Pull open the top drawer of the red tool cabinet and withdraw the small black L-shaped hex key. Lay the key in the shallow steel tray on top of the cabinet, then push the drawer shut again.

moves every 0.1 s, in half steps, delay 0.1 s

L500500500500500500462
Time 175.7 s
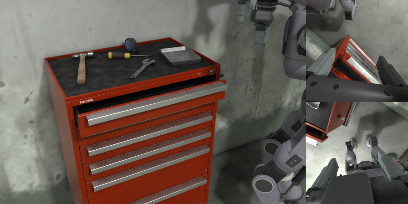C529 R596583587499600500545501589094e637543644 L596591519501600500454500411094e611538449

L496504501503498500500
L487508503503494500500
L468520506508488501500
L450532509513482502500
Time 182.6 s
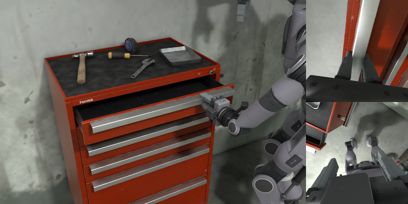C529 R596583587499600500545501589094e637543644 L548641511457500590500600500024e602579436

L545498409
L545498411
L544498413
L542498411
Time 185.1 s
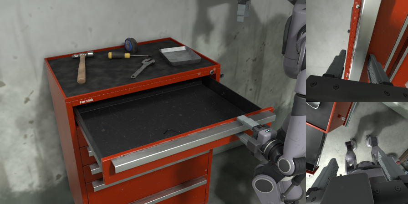C529 R596583587499600500545501589094e637543644 L571641464456500590500600500050e605571436

hold
hold
hold
L505500490
L510500478
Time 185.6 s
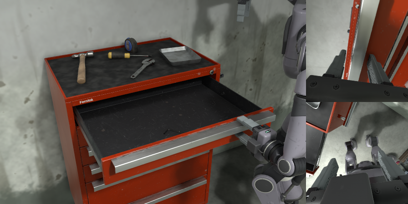C529 R596583587499600500545501589094e637543644 L571641464456500590500600500050e605572436

L515500466
L519500460500500500478
L509494461
L493486464497498497500
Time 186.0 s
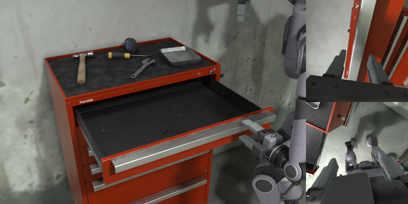C529 R596583587499600500545501589094e637543644 L574641458456500590500600500050e604573436

L471474457494494492500
L452462447492490491500
L435456442494488490500
L421454444495486488500
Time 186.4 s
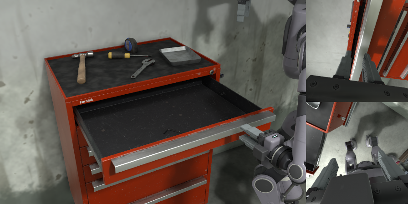C529 R596583587499600500545501589094e637543644 L568637448453506588505600496028e605570436

L410458453500484487500
L402462463504482486500
L396470473508480485500
L392476484511480485500
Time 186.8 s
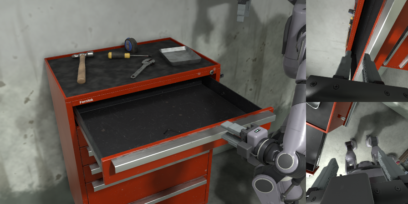C529 R596583587499600500545501589094e637543644 L546627437443512581516599497028e604569436

L388482495511476485500
L389488505510474484500e500512497
L391492514510470484500
L396492520508468482500
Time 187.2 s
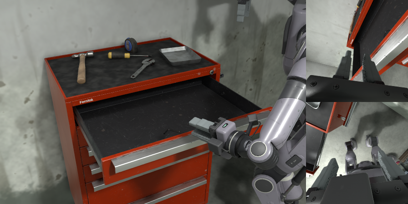C529 R596583587499600500545501589094e637543644 L525624436433514572526596506028e604571436

L411496526507466481500
L427496525506466482500
L443498525504466483500
L454500523504466480500
